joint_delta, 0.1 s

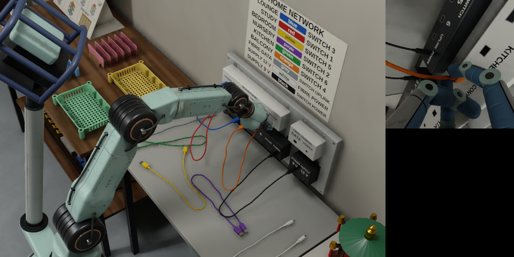R joints 0 15 84 0 32 -1, 658 2 225, 61 0 -80, 80 1 61, 16, tips 0 28 102, 10 0 143, -9 0 143. Torso joints 114. Base. Camera -269 -919 1465, 40 59 -70, 83 -56 1

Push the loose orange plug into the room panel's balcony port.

R500501498502495499514i511508499m489508500 B500500500
